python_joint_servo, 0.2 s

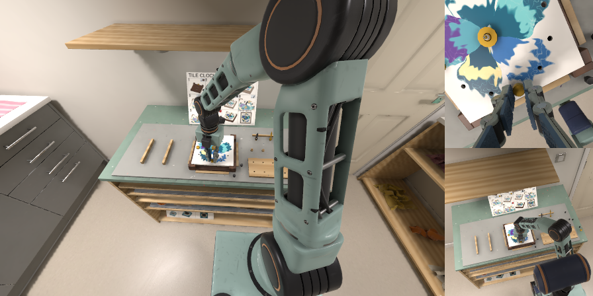R joints -15 23 18 115 -10 44 52, 404 212 941, -1 0 -100, -23 -97 0, 16. Torso joints 358. Base. Camera -2 140 1491, 65 4 -76, 6 -100 0
arm.servo_j([-0.257, 0.403, 0.305, 2.001, -0.169, 0.769, 0.900])
arm.gripper.move(0.016)
torso.move(0.358)
base.move(0.000, 0.000, 0.000)

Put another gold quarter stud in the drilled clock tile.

arm.servo_j([-0.260, 0.411, 0.302, 2.006, -0.174, 0.754, 0.904])
arm.gripper.move(0.009)
